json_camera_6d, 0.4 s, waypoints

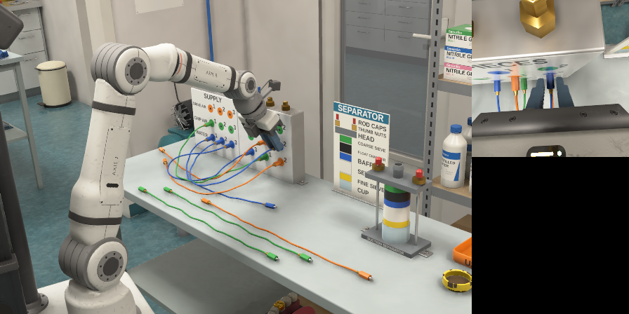R 104 -33 1710, 43 66 62, 65 25 -72, 19. Base. Camera 722, -6 -93 -37
{"arm": {"position": [0.104, -0.033, 1.710], "rotation": [0.624, -0.713, 0.321, 0.652, 0.247, -0.717], "gripper": 0.019}, "base": [0.000, 0.000, 0.000]}

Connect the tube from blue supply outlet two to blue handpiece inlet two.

{"arm": {"position": [0.086, -0.019, 1.698], "rotation": [0.628, -0.707, 0.326, 0.652, 0.249, -0.716], "gripper": 0.019}, "base": [0.000, 0.000, 0.000]}
